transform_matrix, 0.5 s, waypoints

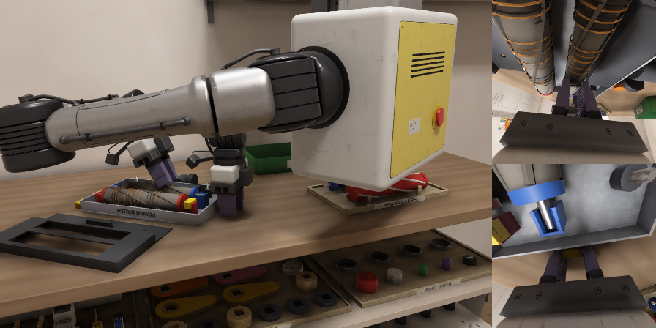R 271 115 13, 0 0 -100, 36 -93 0, 29. L 415 178 70, -40 -16 -90, 37 -93 1, 16. Base. Camera -332 734 352, 64 -72 -27, -75 -66 -3
right matrix: 0.933 0.359 0.001 0.271 0.359 -0.933 -0.001 0.115 0.000 0.001 -1.000 0.013; gripper: 0.029
left matrix: 0.842 0.366 -0.397 0.415 0.328 -0.931 -0.163 0.178 -0.429 0.007 -0.903 0.070; gripper: 0.016
base: 0.000 0.000 0.000

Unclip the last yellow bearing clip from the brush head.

right matrix: 0.933 0.359 0.000 0.271 0.359 -0.933 -0.001 0.114 0.000 0.001 -1.000 0.032; gripper: 0.039
left matrix: 0.839 0.369 -0.399 0.414 0.331 -0.929 -0.162 0.178 -0.431 0.004 -0.902 0.056
base: 0.000 0.000 -0.001
